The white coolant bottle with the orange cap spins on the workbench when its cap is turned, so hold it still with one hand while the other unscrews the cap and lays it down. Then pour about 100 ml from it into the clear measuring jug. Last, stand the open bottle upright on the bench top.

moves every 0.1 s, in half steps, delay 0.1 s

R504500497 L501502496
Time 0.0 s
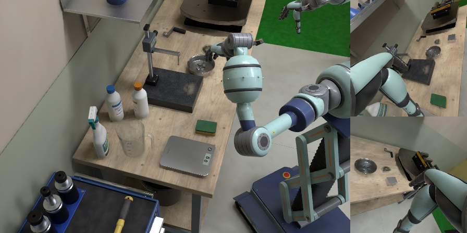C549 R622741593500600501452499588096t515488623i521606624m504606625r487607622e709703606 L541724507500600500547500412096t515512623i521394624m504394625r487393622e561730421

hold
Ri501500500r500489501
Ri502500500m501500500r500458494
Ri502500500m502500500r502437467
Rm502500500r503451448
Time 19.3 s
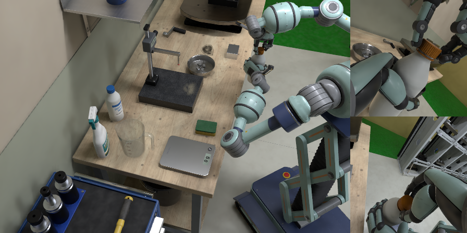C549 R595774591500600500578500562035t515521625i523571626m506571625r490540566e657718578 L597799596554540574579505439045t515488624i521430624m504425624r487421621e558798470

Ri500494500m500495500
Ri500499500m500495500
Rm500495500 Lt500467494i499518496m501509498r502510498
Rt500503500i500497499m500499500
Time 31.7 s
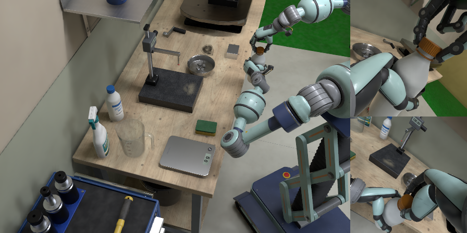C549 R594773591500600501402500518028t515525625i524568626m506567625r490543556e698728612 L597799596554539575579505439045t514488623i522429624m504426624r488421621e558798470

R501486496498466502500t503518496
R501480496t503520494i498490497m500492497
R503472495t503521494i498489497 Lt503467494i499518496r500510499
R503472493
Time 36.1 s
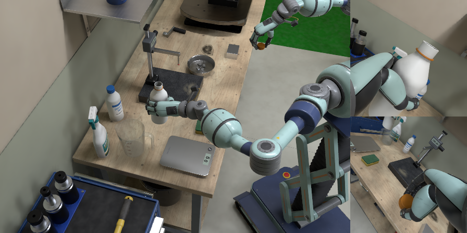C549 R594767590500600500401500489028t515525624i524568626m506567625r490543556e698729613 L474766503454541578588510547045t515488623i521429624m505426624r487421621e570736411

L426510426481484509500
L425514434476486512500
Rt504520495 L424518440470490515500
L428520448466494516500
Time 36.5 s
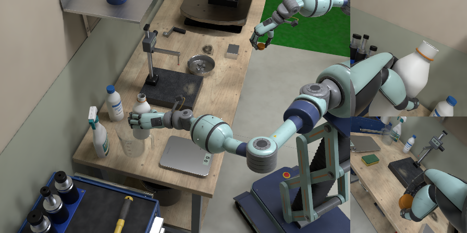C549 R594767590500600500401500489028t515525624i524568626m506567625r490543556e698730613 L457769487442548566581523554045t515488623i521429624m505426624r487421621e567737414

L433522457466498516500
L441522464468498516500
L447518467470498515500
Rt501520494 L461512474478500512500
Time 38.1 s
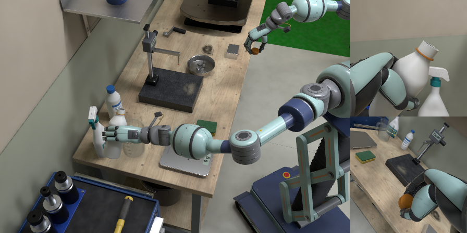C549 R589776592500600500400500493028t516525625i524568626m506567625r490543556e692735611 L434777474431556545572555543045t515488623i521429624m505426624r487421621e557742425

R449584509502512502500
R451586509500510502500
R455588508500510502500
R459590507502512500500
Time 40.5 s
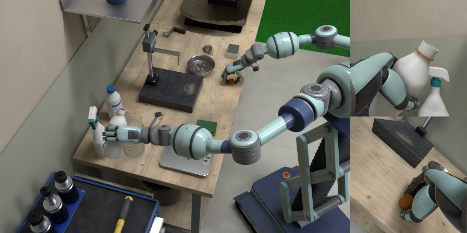C549 R567832598500600500401500511031t514524624i524570625m505569625r490543556e672764596 L434777473431556545572555543045t515488623i521429624m505426624r487421621e557742425

Rt501480500i500519500m501518500r500498507
Rt501479500i499519500m501517500r500500506
Rt501483499i499514499m501513499
Rt501488500m500508500r500500502
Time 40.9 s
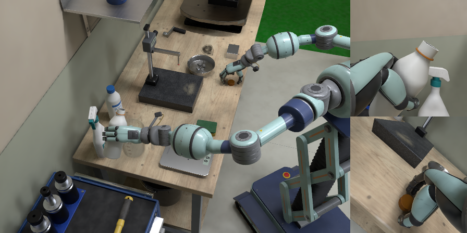C549 R567832598499600500401499511064t515509624i523588625m506587624r490540564e672764596 L434777473431556545572555543045t515488623i521429624m505426624r487421621e557742425

Rt500499500i501496500m500499501r500500501
Rt500504501i501495501
Rt500513500i500491501m500493501r500500498 Lr501510498
Rt500521500i500489501m500488501r500500497
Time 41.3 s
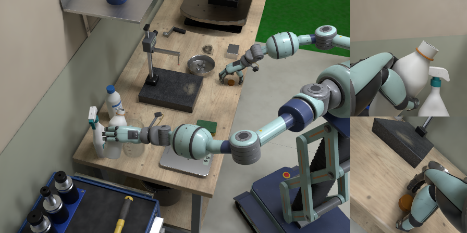C549 R566832598499600500401499511074t516503624i524591625m506592624r490540566e672764596 L434777473431556545572555543045t515488623i521429624m505426624r487421621e557742425

Rt500522499i500489500m500488500r500500497
R508508499t500517499i500493500
R506500499t500503500i500501500m500502500r500500501
R506484499t500488501i500506500m500509501r500500503
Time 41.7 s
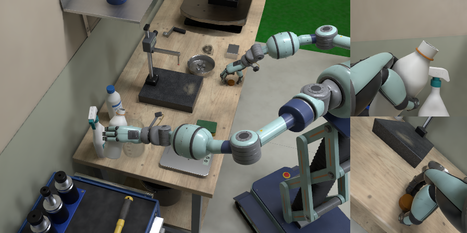C549 R567832597500600500401500511052t515516624i524583625m506581624r490540563e672764597 L435777473431556545572555543045t516488623i521429624m505426624r488421621e557742425

R508460499500502500500t500481501i500509500m500510501r500500503
R516436497500504500500r500500502
R533426500500508500500m500503500e518480523
R547422504500512500500e534476532
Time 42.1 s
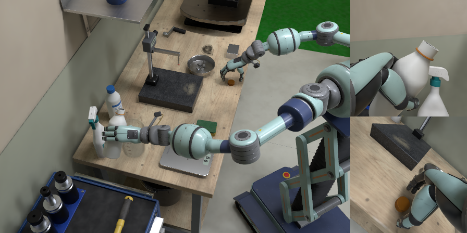C549 R568825598500600500401500512071t515504625i524591625m506590625r490540566e674759599 L434777474431556545572555542045t516488623i521429624m505426624r488421621e557742425

R558426506500516500500e543472535
R562424507500518500500
R568428506500518498500
R566432504500518498500
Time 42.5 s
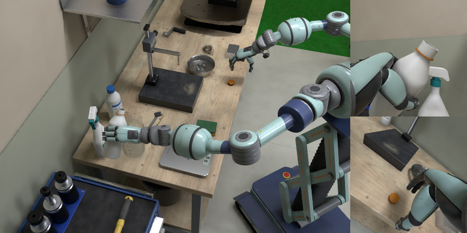C549 R579809599499600500403499524074t515502625i524591625m507591625r490540566e686751608 L434777474431556545572555543045t516488623i521429624m505426624r488421621e557742424

R562438503500516498500
R549450503500512498500
R533468502500508498500
R518482499
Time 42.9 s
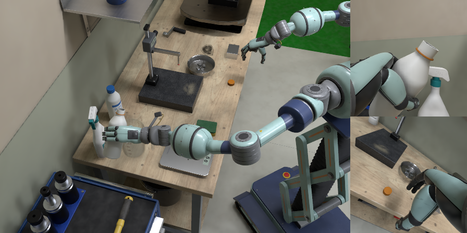C549 R592796601499600500406499535074t515502625i524591625m507591625r490540566e696743613 L434777473431556545572555543045t516488623i521429624m505426624r488421621e557742424

R508492497500502500500
hold
hold
R504500497
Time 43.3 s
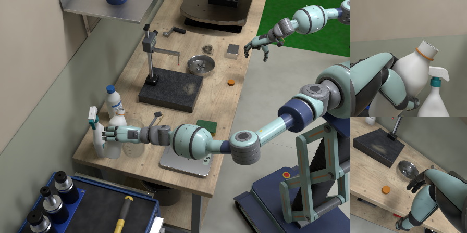C549 R594793601499600500407499537074t515502625i524591625m507591625r490540566e698742614 L434777474431556545572555543045t516488623i521429624m505426624r488421621e557742424

hold
hold
R504498499
hold
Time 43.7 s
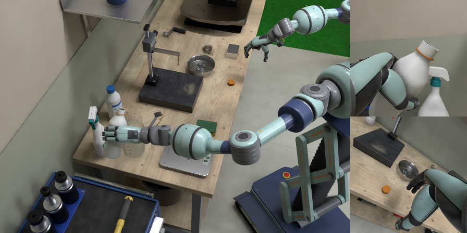C549 R594794601500600500407500537074t515502625i524591625m507591625r490540566e698742614 L434777474431556545572555543045t516488623i521429624m505426624r488421621e557742424

hold
hold
L501506494494500503500
L498516490487500506500
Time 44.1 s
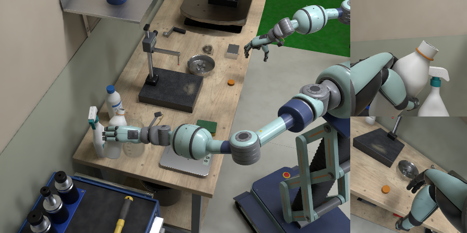C549 R594793601500600500407500537074t515502625i524591625m507591625r490540566e698742614 L434777474431556545572555543045t516488623i521429624m505426624r488421621e557742424

L498526486479500510500
L497534482473500511500
L496536480470500514500
L495532481468500514500
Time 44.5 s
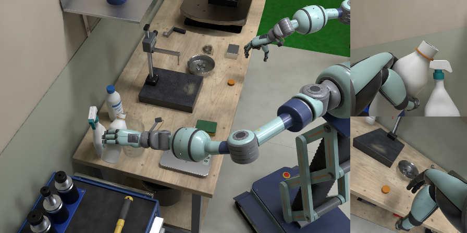C549 R594793601500600500407500537074t515502625i524591625m507591625r490540566e698742614 L433783471427557537568565534045t516488623i521429624m505426624r488421621e555744426

L497524484466500514500
L498518486466500514500
L498512486468500514500
L500508488468500514500
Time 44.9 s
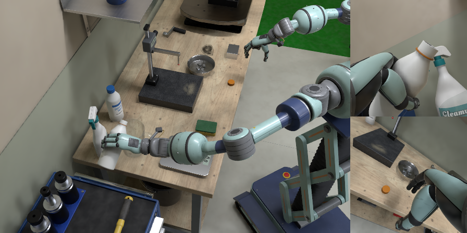C549 R594794601500600500407500537074t515502625i524591625m507591625r490540566e698742614 L431789467420556523560578516045t516488623i521429624m505426624r488421621e552745431

L500506490468500516500
L500508490468500514500
L501498494470500514500
L501488494474500513500
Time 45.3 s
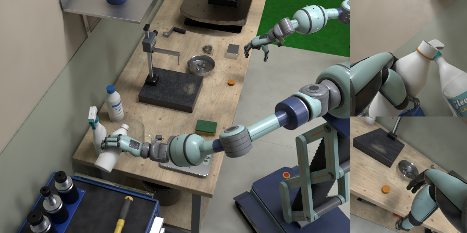C549 R594793601500600500407499537074t515502625i524591625m507591625r490540566e698742614 L430791465415551512551586499045t516488623i521429624m505426624r488422621e550746434

L502486498481500507500t502459489i499527492m500514496r500506500
L504490497489500504500
L504494497
hold
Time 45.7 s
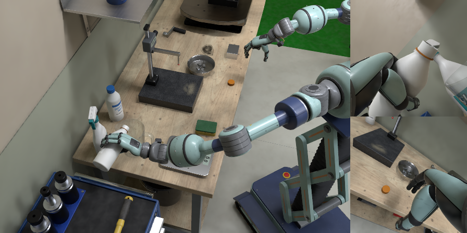C549 R594793601500600500407500537074t515502625i524591625m507591625r490540566e698742614 L430790465411545503544588484044t516487623i520430624m505427625r487422621e550746434

hold
hold
Lt503458489m500514496
hold
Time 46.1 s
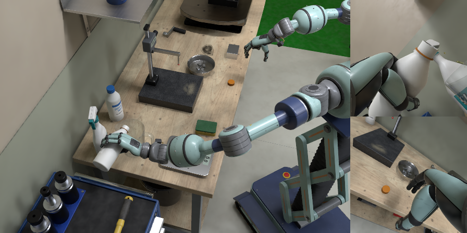C549 R594794601500600500407500537074t515502625i524591625m507591625r490540566e698742614 L430790465411545503544588483044t516488623i520431624m505428625r487422622e550746435

hold
hold
hold
hold
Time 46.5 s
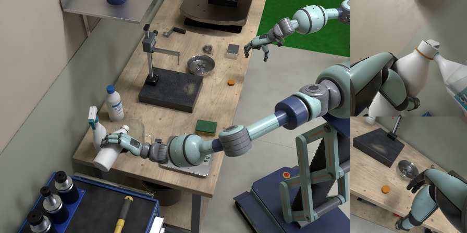C549 R594793601500600500407500537074t515502625i524591625m507591625r490540566e698742614 L430790465411545503544588484043t517488623i520431624m504428625r487422622e550746435

L504494497496500503500
L504492497492500503500
L504492497491500504500
L502492498492500503500
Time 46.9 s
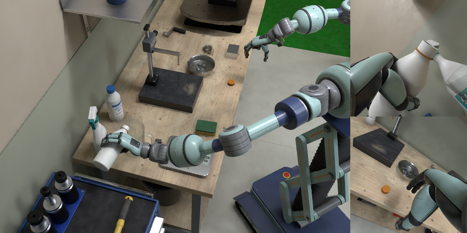C549 R594794601500600500407500537074t515502625i524591625m507591625r490540566e698742614 L430789465410544502543588481043t517488623i520431624m504428625r487422622e550746434

hold
L504496499498500500500
hold
hold
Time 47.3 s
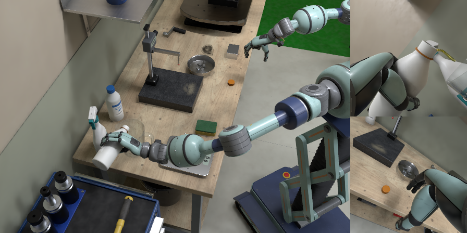C549 R594794601500600500407500537074t515502625i524591625m507591625r490540566e698742614 L430789465410543500542588478043t517488623i520431624m504428625r487422622e550746434

hold
hold
hold
hold
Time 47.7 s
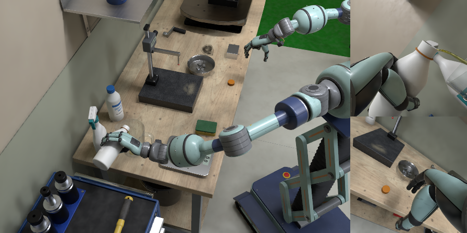C549 R594793601500600500407500537074t515502625i524591625m507591625r490540566e698742614 L430789465410543500542588478043t517488623i520431624m504428625r487422622e550746434

hold
hold
hold
L502496498498500500500
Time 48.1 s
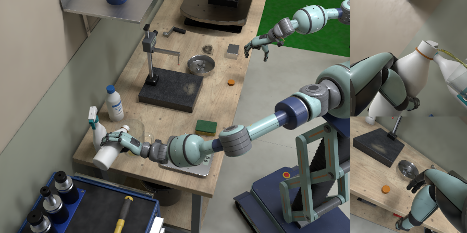C549 R594794601500600500407500537074t515502625i524591625m507591625r490540566e698742614 L430789465410543500542588478043t517488623i520431624m504428625r487422622e550746434

L502494498494500503500
L504494497494500503500
L504494497494500501500
hold
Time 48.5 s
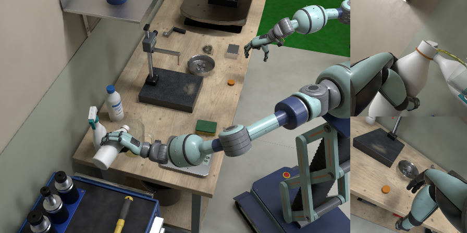C549 R594794601500600500407500537074t515502625i524591625m507591625r490540566e698742614 L430788464409541499540588476043t517488623i520431624m504428625r487422622e550746435

hold
hold
hold
hold
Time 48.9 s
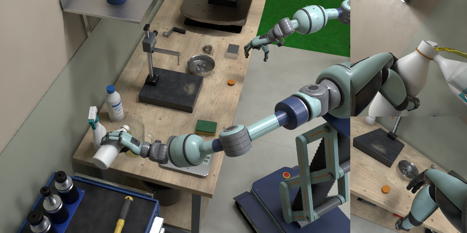C549 R594793601500600500407500537074t515502625i524591625m507591625r490540566e698742614 L430788464409541499540588474043t517488623i520431624m504428625r487422622e550746434

hold
hold
hold
hold
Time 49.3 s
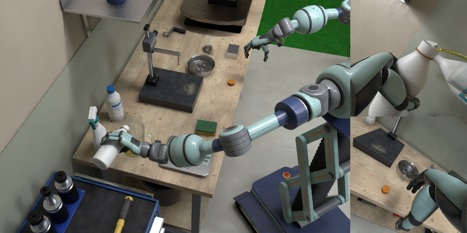C549 R594794601500600500407500537074t515502625i524591625m507591625r490540566e698742614 L430788464409541499540588474043t517488623i520431624m504428625r487422622e550746434

hold
hold
hold
hold
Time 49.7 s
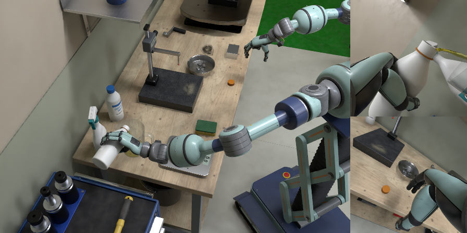C549 R594794601500600500407500537074t515502625i524591625m507591625r490540566e698742614 L430788464409541499540588474043t517488623i520431624m504428625r487422622e550746434

hold
hold
hold
hold
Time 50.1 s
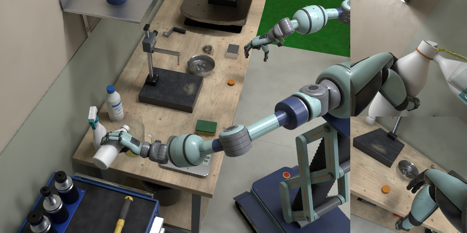C549 R594793601500600500407500537074t515502625i524591625m507591625r490540566e698742614 L430788464409541499540588474043t517488623i520431624m504428625r487422622e550746434

hold
hold
hold
hold
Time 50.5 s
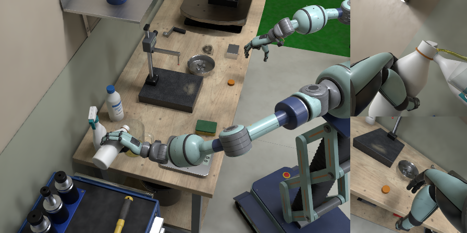C549 R594794601500600500407500537074t515502625i524591625m507591625r490540566e698742614 L430788464409541499540588474043t517488623i520431624m504428625r487422622e550746434

hold
hold
hold
L504496499498500502500
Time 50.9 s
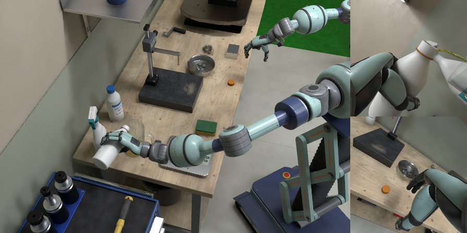C549 R594794601500600500407500537074t515502625i524591625m507591625r490540566e698742614 L430788464409541499540588474043t517488623i520431624m504428625r487422622e550746434

hold
L502496498498500500500
L502496498498500500500
L504496497498500500500
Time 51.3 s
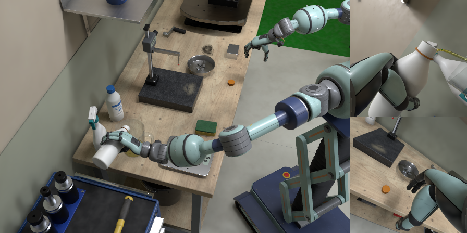C549 R594794601500600500407500537074t515502625i524591625m507591625r490540566e698742614 L430788464409540498539588473043t517488623i520431624m504428625r487422622e550746434

hold
hold
hold
hold
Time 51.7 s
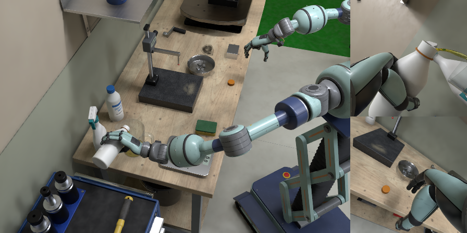C549 R594793601500600500407500537074t515502625i524591625m507591625r490540566e698742614 L430787464408540498539588473043t517488623i520431624m504428625r487422622e550746434

hold
hold
hold
hold
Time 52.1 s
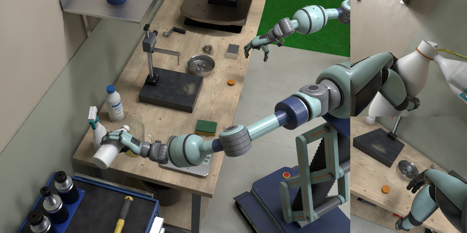C549 R594794601500600500407500537074t515502625i524591625m507591625r490540566e698742614 L430787464408540498539588473043t517488623i520431624m504428625r487422622e550746434

hold
hold
hold
hold
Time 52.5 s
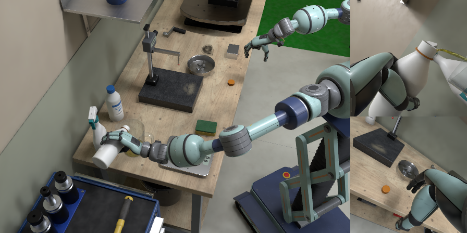C549 R594793601500600500407500537074t515502625i524591625m507591625r490540566e698742614 L430787464408540498539588473043t517488623i520431624m504428625r487422622e550746434

hold
hold
hold
hold
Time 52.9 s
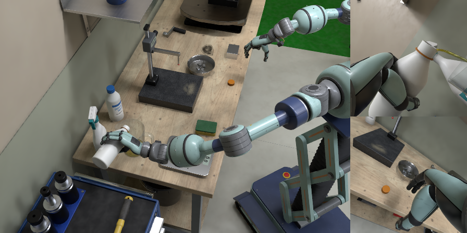C549 R594793601500600500407500537074t515502625i524591625m507591625r490540566e698742614 L430787464408540498539588473043t517488623i520431624m504428625r487422622e550746434

hold
hold
hold
hold
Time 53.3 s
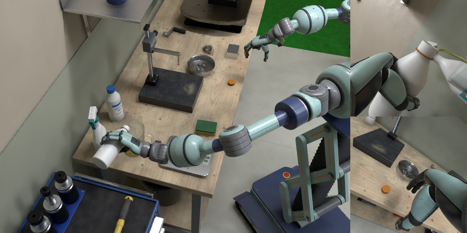C549 R594794601500600500407500537074t515502625i524591625m507591625r490540566e698742614 L430787464408540498539588473043t517488623i520431624m504428625r487422622e550746434

hold
hold
hold
hold
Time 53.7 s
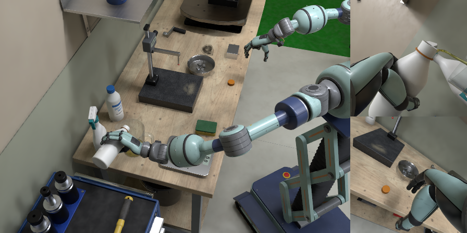C549 R594793601500600500407500537074t515502625i524591625m507591625r490540566e698742614 L430787464408540498539588473043t517488623i520431624m504428625r487422622e550746434

hold
hold
hold
hold
